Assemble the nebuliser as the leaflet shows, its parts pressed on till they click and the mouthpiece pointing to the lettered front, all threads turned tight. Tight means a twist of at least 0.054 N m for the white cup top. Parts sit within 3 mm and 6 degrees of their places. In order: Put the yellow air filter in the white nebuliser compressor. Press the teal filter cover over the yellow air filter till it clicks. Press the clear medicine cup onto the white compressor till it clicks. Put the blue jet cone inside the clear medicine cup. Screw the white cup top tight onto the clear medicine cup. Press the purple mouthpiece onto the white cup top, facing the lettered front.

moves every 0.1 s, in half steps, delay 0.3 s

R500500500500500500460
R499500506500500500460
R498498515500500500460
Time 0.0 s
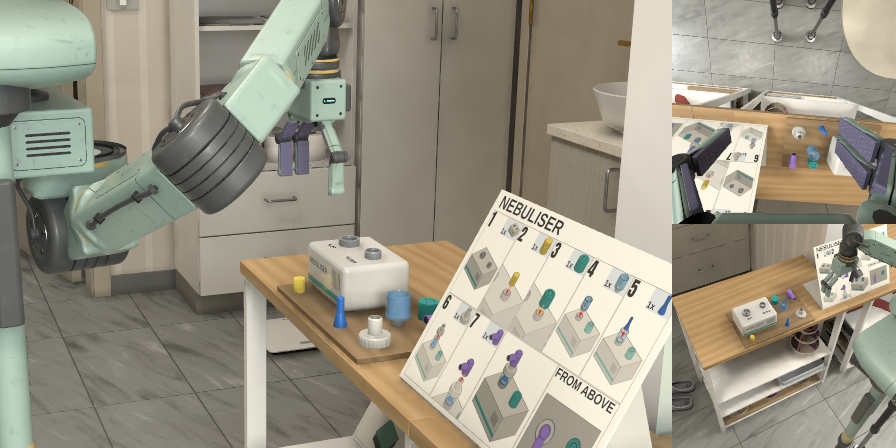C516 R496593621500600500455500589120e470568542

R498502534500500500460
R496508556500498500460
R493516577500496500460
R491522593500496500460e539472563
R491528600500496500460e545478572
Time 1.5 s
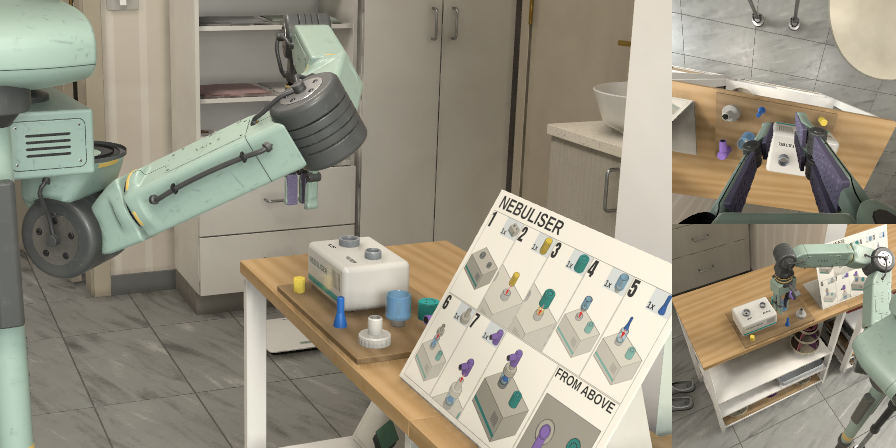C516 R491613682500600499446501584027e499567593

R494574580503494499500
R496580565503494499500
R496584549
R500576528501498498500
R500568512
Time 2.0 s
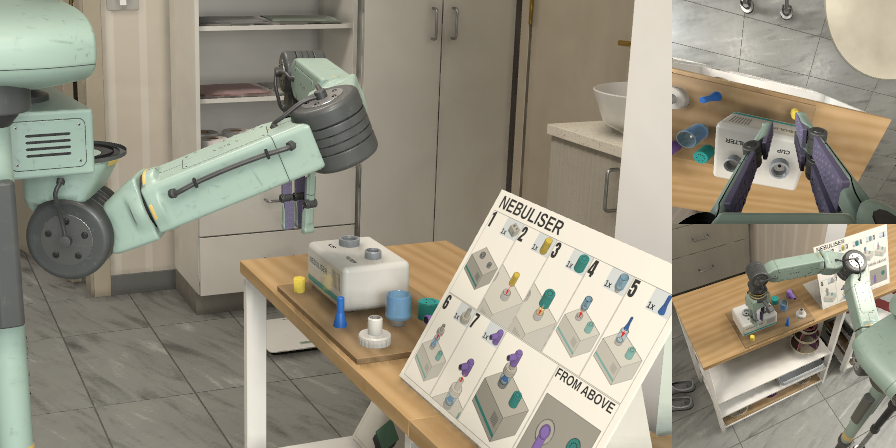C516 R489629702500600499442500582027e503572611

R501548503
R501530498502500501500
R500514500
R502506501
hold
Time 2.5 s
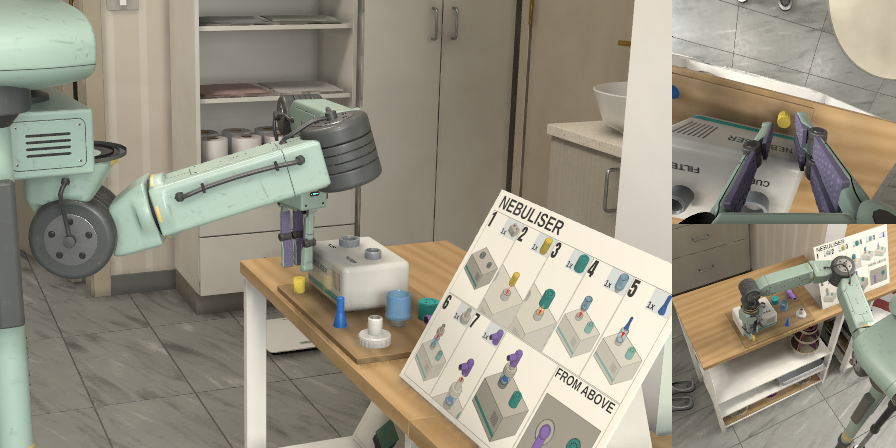C516 R489647707500600500441500581027e505582619

hold
hold
R499504497
R499510497
R499518497
R498522499
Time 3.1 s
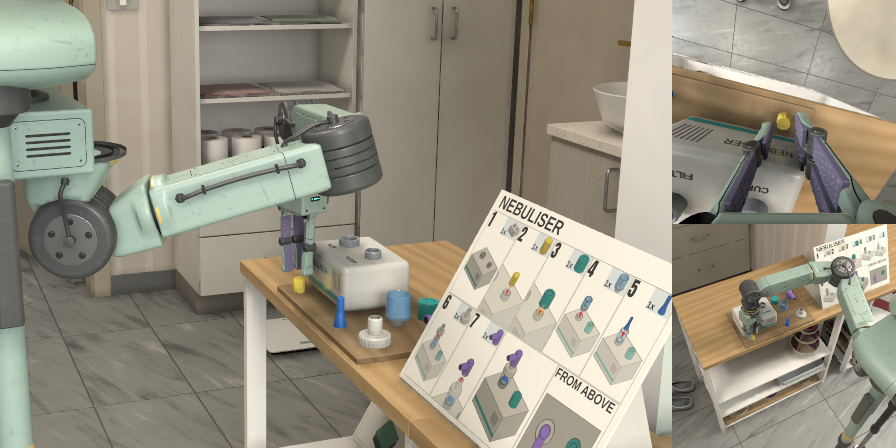C516 R489648707500600500441500581027e505583618

R498518499
R499512502
hold
hold
R501500498500500500488
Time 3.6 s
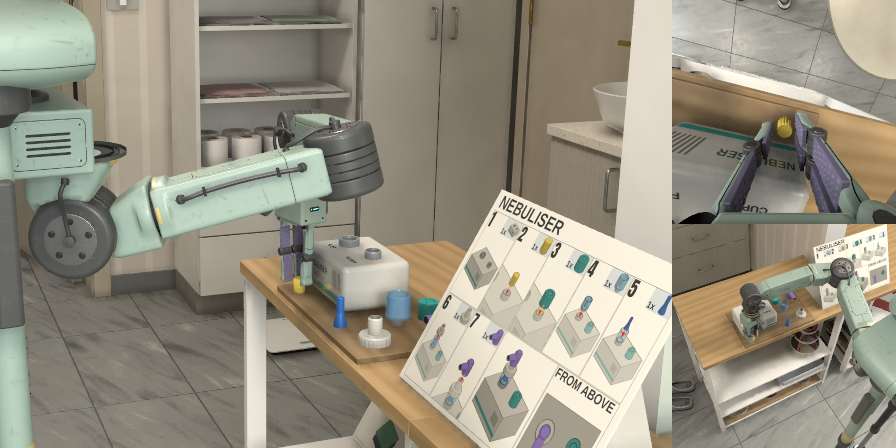C516 R488652707500600500441500581027e506585618

hold
R500500500
hold
hold
hold
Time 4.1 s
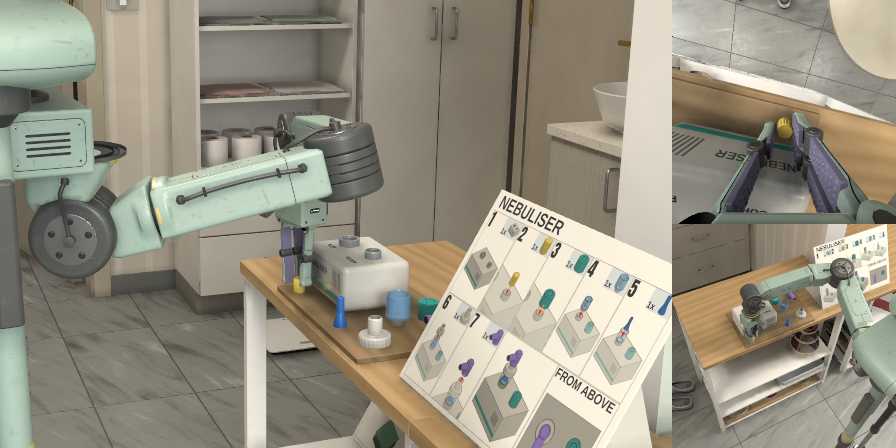C516 R489652707500600500441500581018e506585618

R500490500500500500496
R500476500
R500454500
R500436500
R503420499
R507414497e485454498
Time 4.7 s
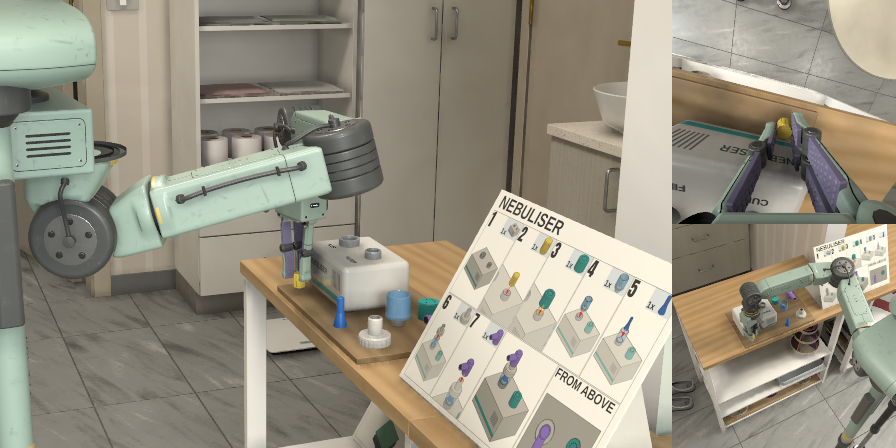C516 R489649707500600500441500581018e506584618

R521420492
R539436482498500499500
R564458471
R585474465
R588494462
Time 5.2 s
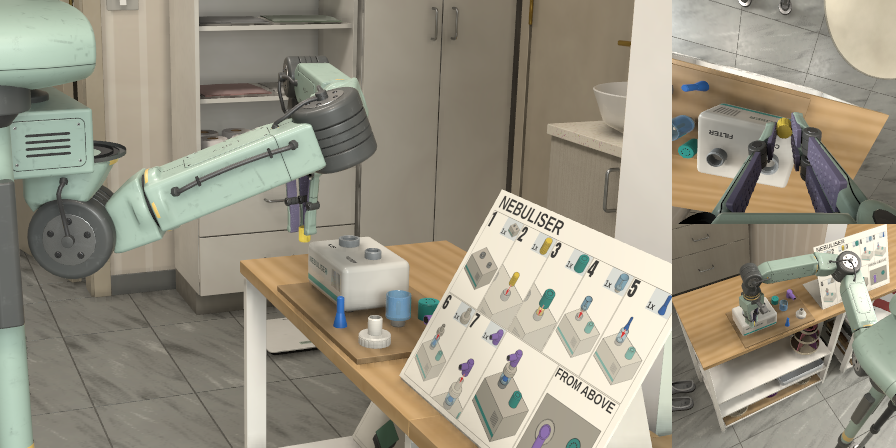C516 R493627705500600500441500581018e502573616

R586508463
R570516470
R554518477
R532514486
R516510493
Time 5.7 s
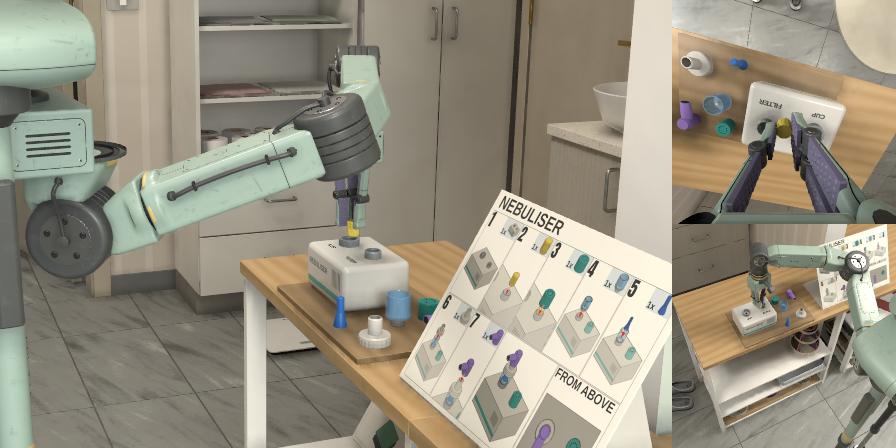C516 R515625696500600500441500581018e504575607

R507506497
R503504499
hold
R500500500
hold
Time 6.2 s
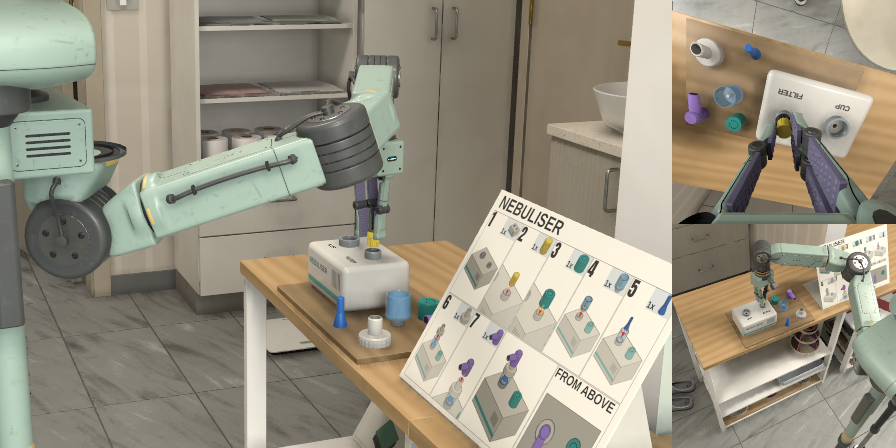C516 R519628694500600500441500581018e504577605

hold
R500502500
R500504500
R501508498
R501510498502500501500
R500512500
R499512502
R499512502
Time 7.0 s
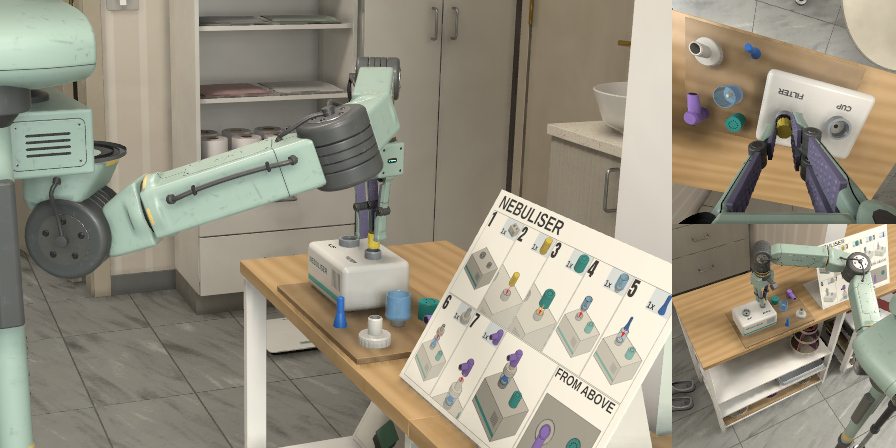C516 R519629693500600500441500581018e505578605

R500512500
R500510500
R500508500
hold
hold
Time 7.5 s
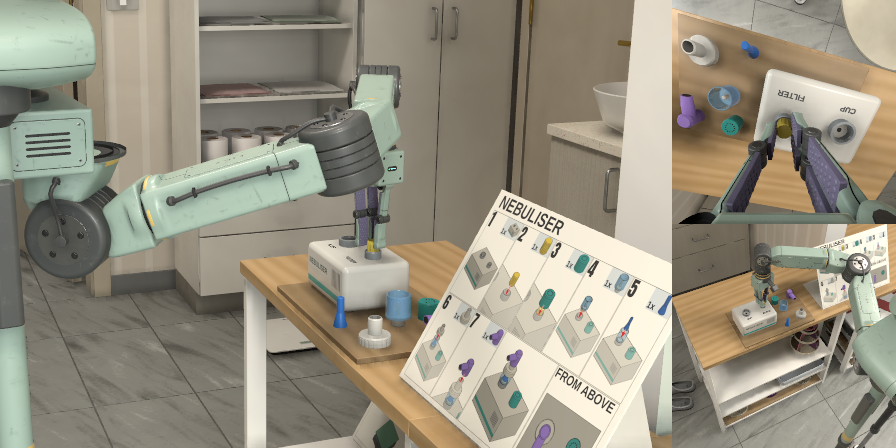C516 R519632693500600500441500581018e505579604

R500502500500500500510
hold
hold
hold
R500498500500500500517
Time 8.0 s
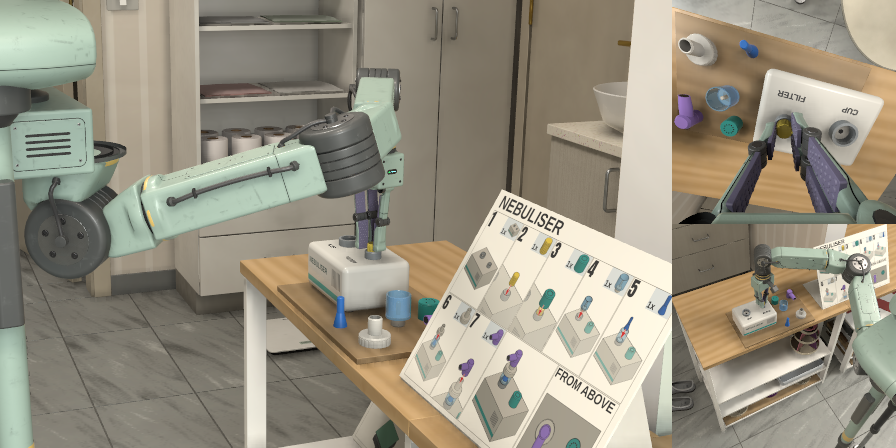C516 R519633694500600500441500581022e505580604

R500488500
R501478498
R509468494
R521466485
R542476469
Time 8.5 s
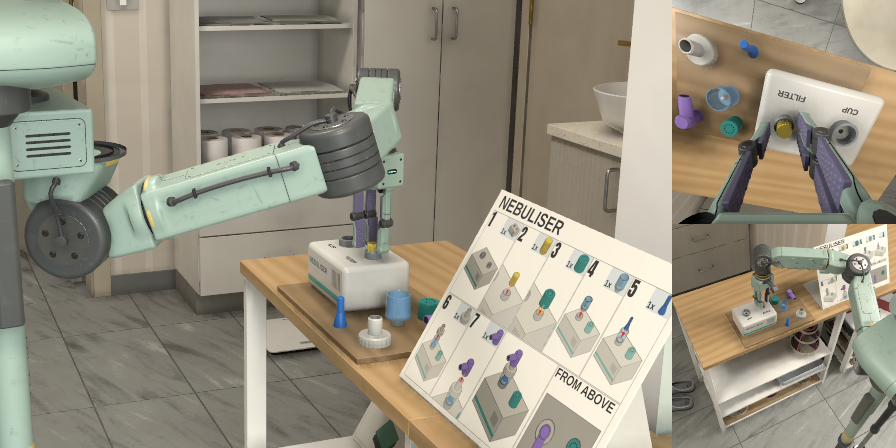C516 R519631693500600500441500581042e505579604

R562492456
R574516447
R575538445
R561558453498500499500
R542568469
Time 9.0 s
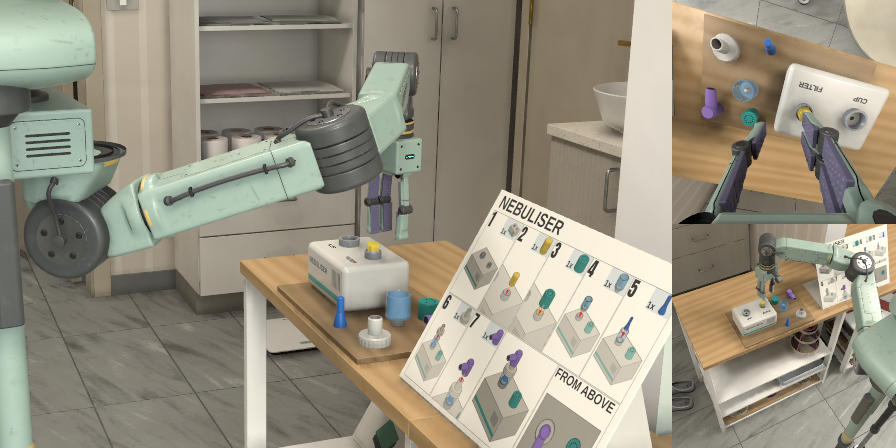C516 R530626686500600501441499581045e505578599

R520568486
R508560495
R501542498
R500524500
R500512500
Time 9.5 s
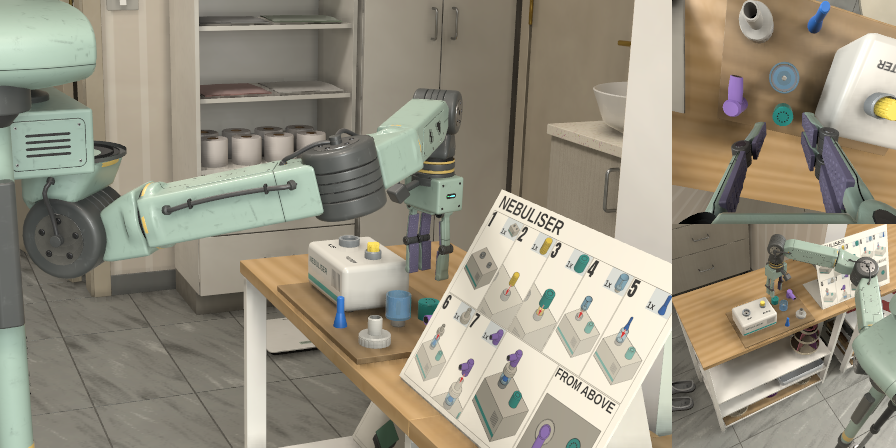C516 R542642677500600500441500581045e506587594

hold
hold
hold
hold
R498506499
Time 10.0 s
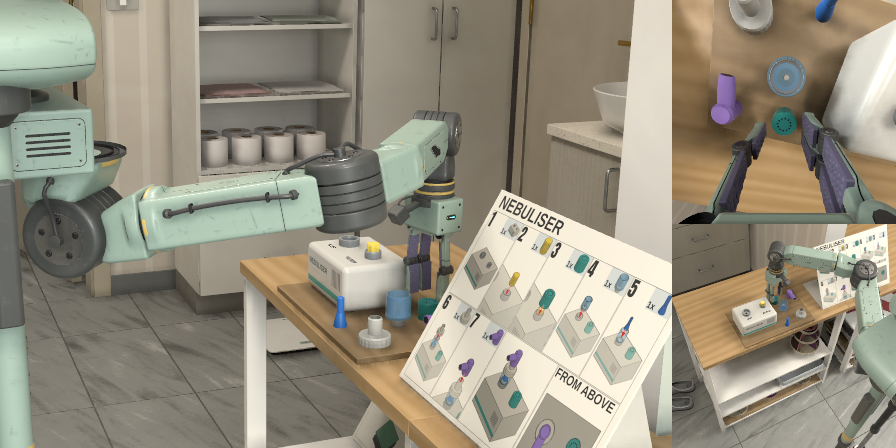C516 R542647677500600500441500581045e507589594

R498516499
R498526499
R500532500
R500526500
R500518500
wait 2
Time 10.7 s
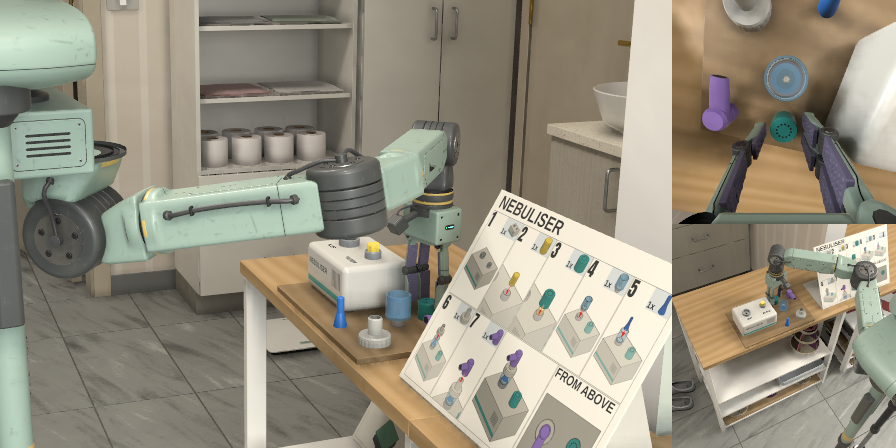C516 R541651677500600500441500581045e507591593

R500500500500500500476
hold
hold
hold
hold
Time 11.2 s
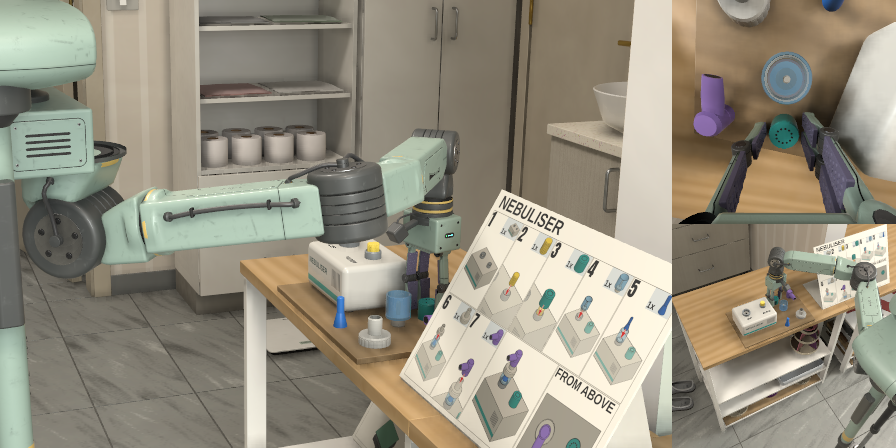C516 R541654677500600500441500581043e507592593

hold
hold
hold
hold
hold
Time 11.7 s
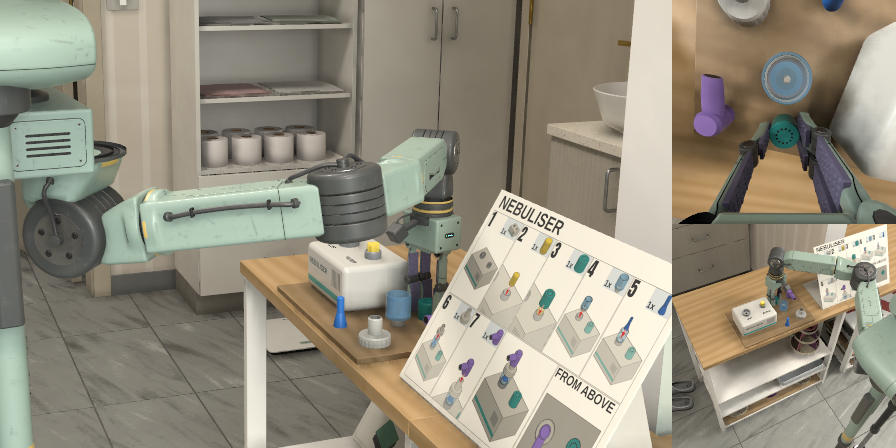C516 R541654677500600500441500581033e507592593

R500490500
R499476502
R499454502
R495436504
R488416509
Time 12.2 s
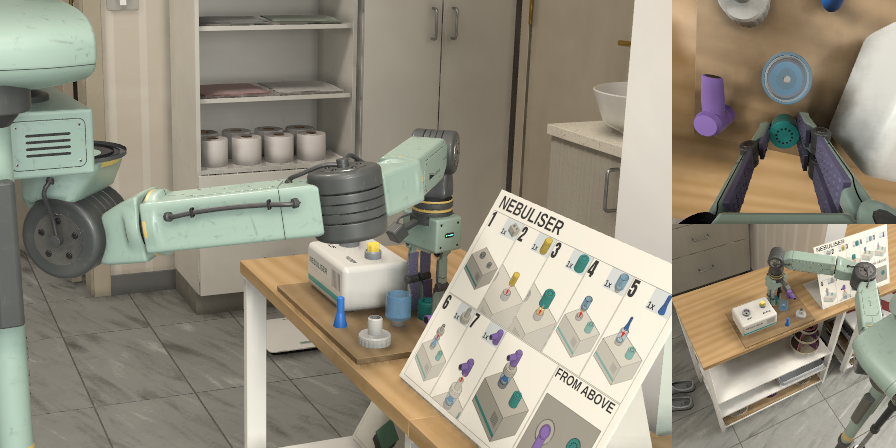C516 R541652677500600500441500581033e507591593

R475408518
R462414528
R451430538e489456526
R439454547502500501500
R435476550
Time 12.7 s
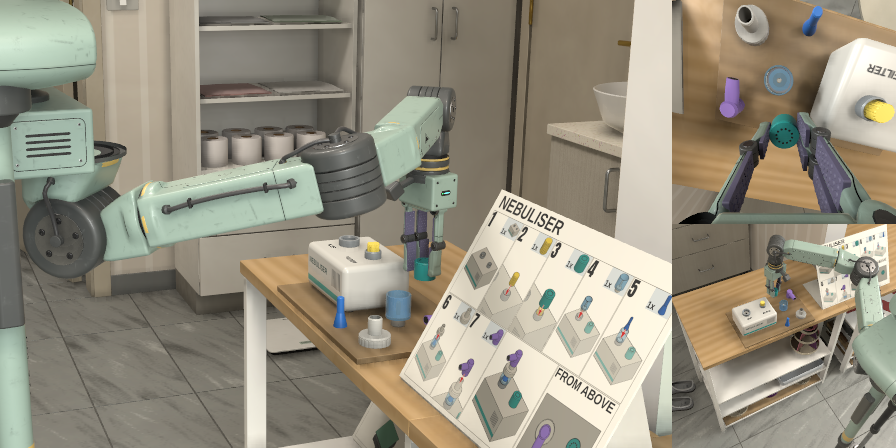C516 R538632680500600500441500581033e505581597

R443498545
R456508534
R470514522
R484512511
R492508505
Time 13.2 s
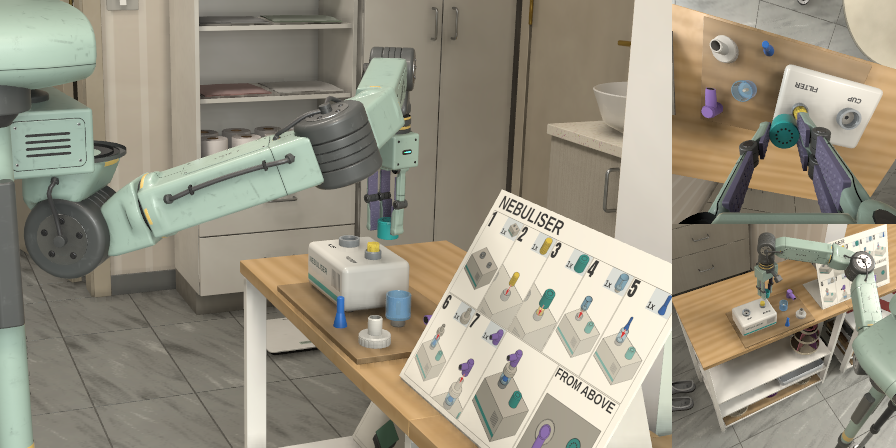C516 R523624691500600500441500581033e504576603

R499504502
hold
hold
hold
R499504497
